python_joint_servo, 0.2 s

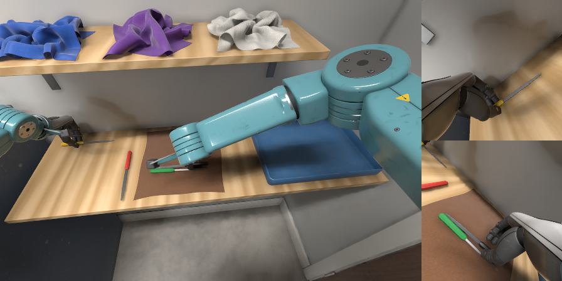R joints 102 7 -116 98 49 -71 106, 515 13 23, 0 -1 -100, 100 -1 0, 22, tips 15 28 124, 21 65 126, 4 66 125. L joints 63 51 -57 76 47 -52 32, 646 389 16, 6 1 -100, -99 -10 -6, 7, tips 15 -34 125, 22 -55 125, 4 -57 125. Torso joints 258. Base. Camera 166 -9 491, 67 -8 -74, -12 -99 0
right.servo_j([1.785, 0.122, -2.016, 1.704, 0.863, -1.235, 1.855])
right.gripper.move(0.022)
right.move_thumb(0.015, 0.028, 0.124)
right.move_index(0.021, 0.065, 0.126)
right.move_middle(0.004, 0.066, 0.125)
left.servo_j([1.103, 0.886, -0.987, 1.331, 0.828, -0.908, 0.560])
left.gripper.move(0.007)
left.move_thumb(0.015, -0.034, 0.125)
left.move_index(0.022, -0.055, 0.125)
left.move_middle(0.004, -0.057, 0.125)
torso.move(0.258)
base.move(0.000, 0.000, 0.000)

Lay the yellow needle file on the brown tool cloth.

right.servo_j([1.805, 0.131, -1.999, 1.720, 0.883, -1.247, 1.844])
right.move_index(0.021, 0.065, 0.125)
left.servo_j([1.113, 0.897, -0.981, 1.354, 0.835, -0.931, 0.561])
left.gripper.move(0.000)
left.move_thumb(0.017, -0.052, 0.119)
left.move_index(0.020, -0.044, 0.121)
left.move_middle(0.004, -0.053, 0.123)
